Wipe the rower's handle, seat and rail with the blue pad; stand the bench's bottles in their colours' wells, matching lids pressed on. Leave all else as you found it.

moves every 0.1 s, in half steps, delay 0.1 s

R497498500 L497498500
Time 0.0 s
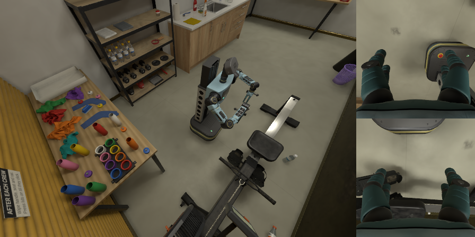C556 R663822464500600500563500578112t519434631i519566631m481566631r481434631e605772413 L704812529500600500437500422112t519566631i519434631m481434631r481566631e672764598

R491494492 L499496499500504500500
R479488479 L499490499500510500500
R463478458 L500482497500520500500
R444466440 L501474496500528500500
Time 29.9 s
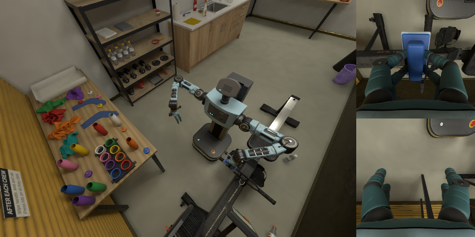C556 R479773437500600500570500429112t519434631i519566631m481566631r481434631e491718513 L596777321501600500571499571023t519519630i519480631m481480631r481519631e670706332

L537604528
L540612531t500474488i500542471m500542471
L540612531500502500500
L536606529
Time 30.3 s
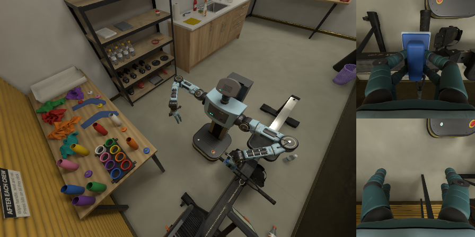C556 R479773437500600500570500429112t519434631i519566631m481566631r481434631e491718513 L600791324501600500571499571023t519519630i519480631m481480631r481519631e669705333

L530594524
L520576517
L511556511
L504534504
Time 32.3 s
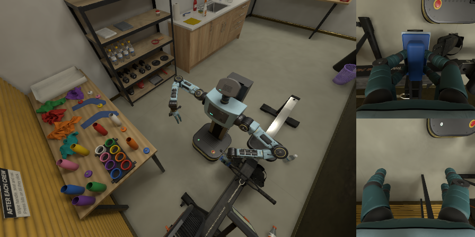C556 R479773438500600500570500429112t519434631i519566631m481566631r481434631e491718513 L599813337501600500571499570023t519520630i519481631m481481631r481520631e668726329

L525500474
L493500507
L461502540
L440500564
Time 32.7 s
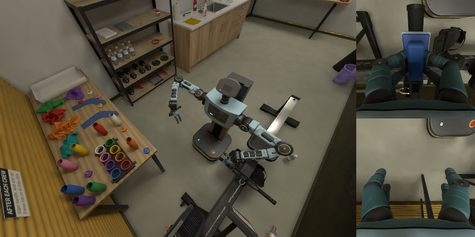C556 R479773438500600500570500429112t519434631i519566631m481566631r481434631e491718513 L605813331501600500571499570023t519520630i519481631m481481631r481520631e668717329

L435500566
L445498556
L476500524
L508500494
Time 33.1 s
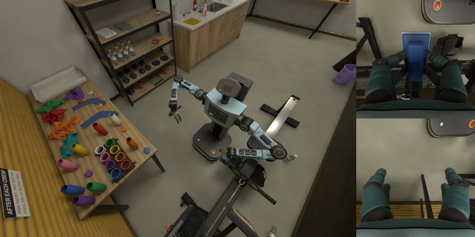C556 R479773437500600500570500429112t519434631i519566631m481566631r481434631e491718513 L596813340501600500571499570023t519520630i519481631m481481631r481520631e667733329

L541500462
L563500439
L566500436
L559498440
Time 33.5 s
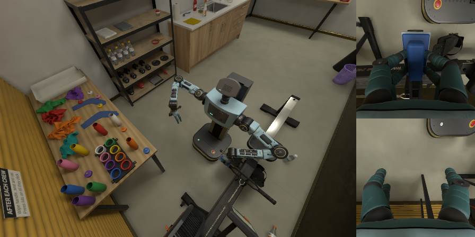C556 R479773438500600500570500429112t519434631i519566631m481566631r481434631e491718513 L598813338501600500571499570023t519520630i519481631m481481631r481520631e668726329

L549488450
L545478454
L553466449
L566460436
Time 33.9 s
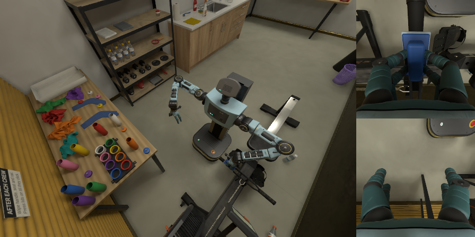C556 R479773437500600500570500429112t519434631i519566631m481566631r481434631e491718513 L608812328501600501571499570023t519520630i519481631m481481631r481520631e668711330

L581464420
L594474407
L600484399
L604490395
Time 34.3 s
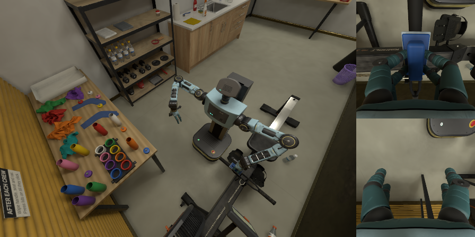C556 R479773437500600500570500429112t519434631i519566631m481566631r481434631e491718513 L617807319501600501571499570023t519520630i519481631m481481631r481520631e668696335

L605494396
L607496395
L607498397
L607500397
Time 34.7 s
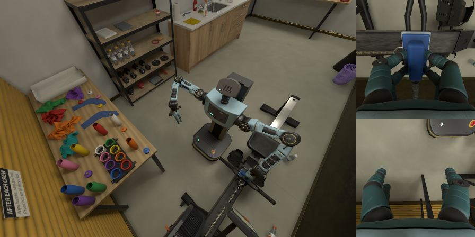C556 R479773437500600500570500429112t519434631i519566631m481566631r481434631e491718513 L635806300500600501571499570023t519520630i519481631m481481631r481520631e669694337

L603506402
L598512406
L587524417
L576532429
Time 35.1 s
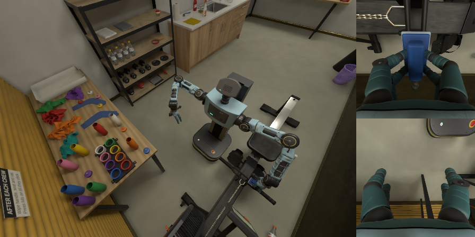C556 R479773437500600500570500429112t519434631i519566631m481566631r481434631e491718513 L652806283500600501571499570023t519520630i519481631m481481631r481520631e672700336

L559536443
L544532459
L525522477
L513512490
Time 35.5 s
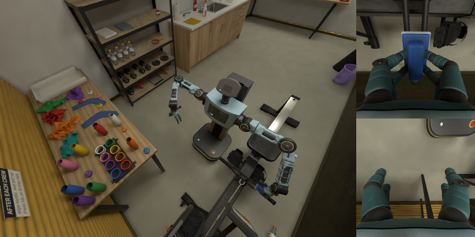C556 R479773437500600500570500429112t519434631i519566631m481566631r481434631e491718513 L662812273500600501571499570023t519520630i519481631m481481631r481520631e672711333

hold
hold
hold
hold
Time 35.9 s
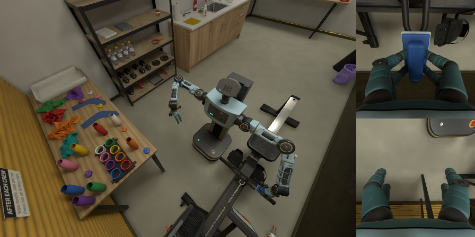C556 R479773437500600500570500429112t519434631i519566631m481566631r481434631e491718513 L664813272500600501571499570023t519520630i519481631m481481631r481520631e671713332

L514500489
L529500473
L549500450
L565500434
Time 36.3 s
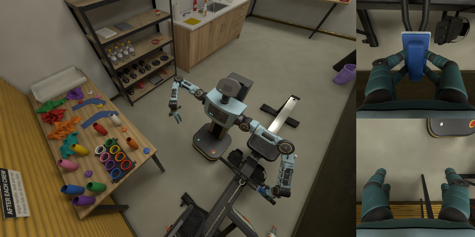C556 R479773437500600500570500429112t519434631i519566631m481566631r481434631e491718513 L666813269500600501571499570023t519520630i519481631m481481631r481520631e671714332

L566500436
L555502450
L524500481
L492500511
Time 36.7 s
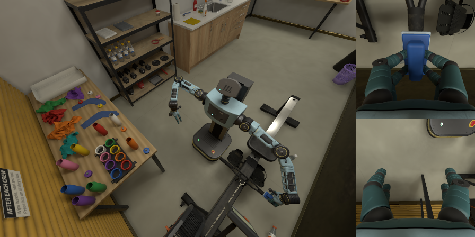C556 R479773437500600500570500429112t519434631i519566631m481566631r481434631e491718513 L675813259500600501571499570023t519520630i519481631m481481631r481520631e668726329

L461498543
L438500566
L435500571
L447500560
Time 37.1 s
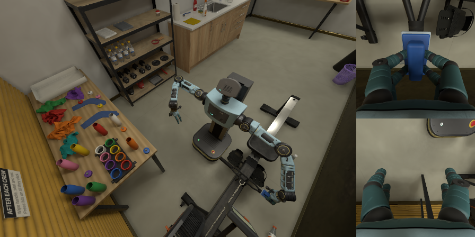C556 R479773437500600500570500429112t519434631i519566631m481566631r481434631e491718513 L670813265501600500572499570023t519520630i519481631m481481631r481520631e670720330

R500500500 L476500530
L508500494
L541500459t500474489i500542472m500542472r500458472
L562500437
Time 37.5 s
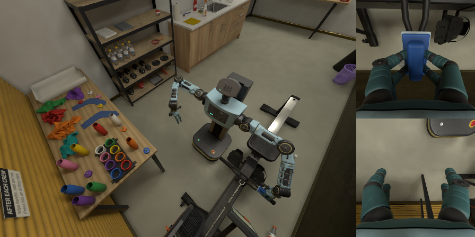C556 R479773437500600500570500429112t519434631i519566631m481566631r481434631e491718513 L666813269501600501571499570023t519520630i519481631m481481631r481520631e671714332

L566500436
L555502450
L525500480
L493500513
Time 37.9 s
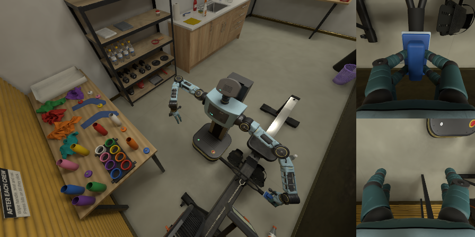C556 R479773437500600500570500429112t519434631i519566631m481566631r481434631e491718513 L674813260500600501571499570023t519520630i519481631m481481631r481520631e668726329

L461498543
L438500566
R500500503 L437500570
L444498563
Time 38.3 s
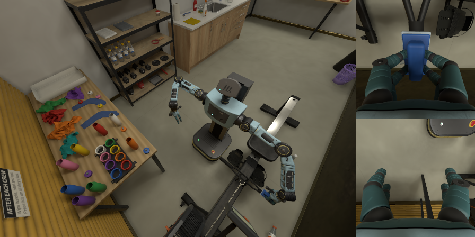C556 R479773437500600500570500429112t519434631i519566631m481566631r481434631e491718513 L670813265501600500572499570023t519520630i519481631m481481631r481520631e669720330

L459488547
L472474534
L478458526
L479444521
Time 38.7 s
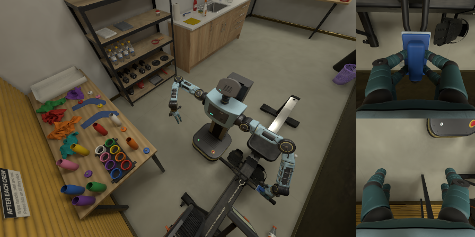C556 R479773437500600500570500429112t519434631i519566631m481566631r481434631e491718513 L663811272501600500571499570023t519520630i519481631m481481631r481520631e671711332

L482444519
L486454517
L492470511
L496484507
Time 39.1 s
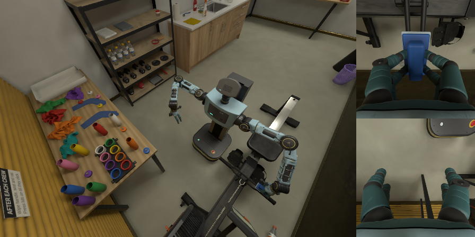C556 R479773437500600500570500429112t519434631i519566631m481566631r481434631e491718513 L660803275501600500571499570023t519520630i519481631m481481631r481520631e672703335

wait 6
L499496501
hold
hold
hold
hold
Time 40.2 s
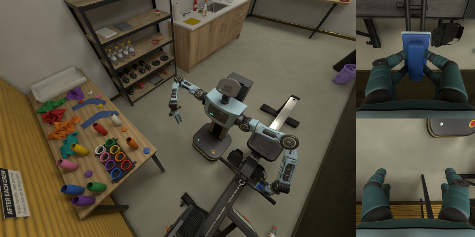C556 R479773437500600500570500429112t519434631i519566631m481566631r481434631e491718513 L660802275501600501571499570023t519520630i519481631m481481631r481520631e672702336

B497500506
L501498501 B491500517
B485500529
B479499540
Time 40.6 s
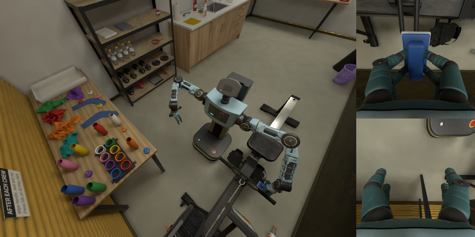C556 R480773435500600500572500430112t519434631i519566631m481566631r481434631e491718512 L664802278501600501570499572023t519520630i519481631m481481631r481520631e675702339

B473499550
B469498560
B465498567
B462498572
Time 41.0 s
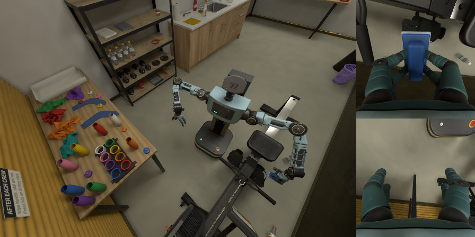C556 R491773426500600500583500443112t519434631i519566631m481566631r481434631e488718504 L699802302501600501556499583023t519520630i519481631m481481631r481520631e696702360

B461498575
B460497577
B460497577
B461497575
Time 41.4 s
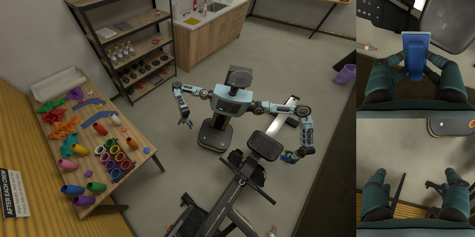C556 R505773417500600500592500461112t519434631i519566631m481566631r481434631e486718491 L734802337500600501539499592023t519520630i519481631m481481631r481520631e721702397

B463497571
B466498565
B470499558
B475499549
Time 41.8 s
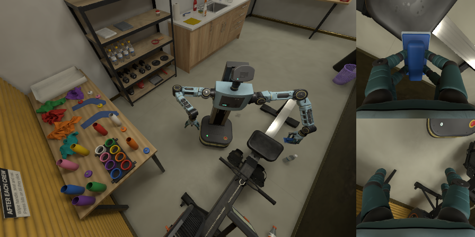C556 R521773410500600500598500482112t519434631i519566631m481566631r481434631e487718479 L762802382500600501518499598023t519520630i519481631m481481631r481520631e737702438

B480499538
B486500527
B492500515
hold
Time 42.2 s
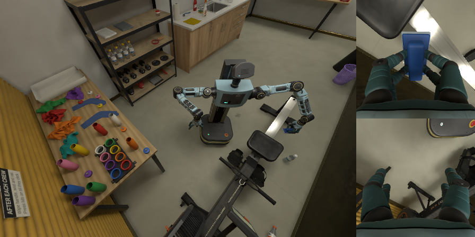C556 R531773408500600500600500494112t519434631i519566631m481566631r481434631e489718472 L774802411500600501505499600023t519520630i519481631m481481631r481520631e742702462

hold
hold
hold
hold
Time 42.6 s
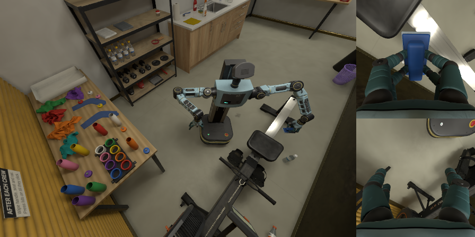C556 R531773408500600500600500495112t519434631i519566631m481566631r481434631e489718472 L774802411500600501505499600023t519520630i519481631m481481631r481520631e742702463

L491506494500506500500
L484516485499514499500
L474530472500524497500
L467540462499534496500
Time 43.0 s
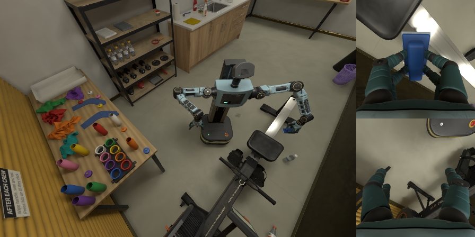C556 R531773408500600500600500495112t519434631i519566631m481566631r481434631e489718472 L773803409500600501509499600023t519520630i519481631m481481631r481520631e742703463

L460550452499540496500
L454556447499546496500
L450560442499548496500
L449560441499550496500
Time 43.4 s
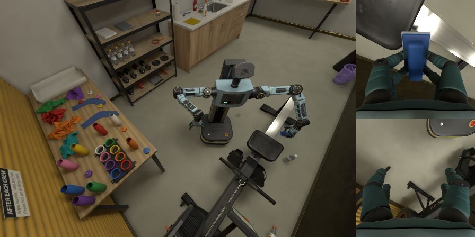C556 R531773408500600500600500495112t519434631i519566631m481566631r481434631e489718472 L767812402503600500531499595023t519520630i519481631m481481631r481520631e743710460

L450560440496550496500
L450560440496548496500
L450560442496548496500
L454562447496544496500
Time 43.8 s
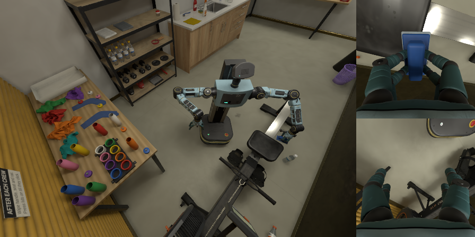C556 R531773408500600500600500495112t519434631i519566631m481566631r481434631e489718472 L760820393504600499553499585023t519520630i519481631m481481631r481520631e744723456

L464564459497534497500
L476564473497524497500
L486560486
L493550493
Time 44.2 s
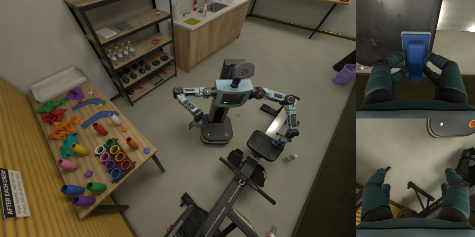C556 R531773408500600500600500495112t519434631i519566631m481566631r481434631e489718472 L754832386505600496570499572023t519520630i519481631m481481631r481520631e742735452

L496534499
hold
hold
hold
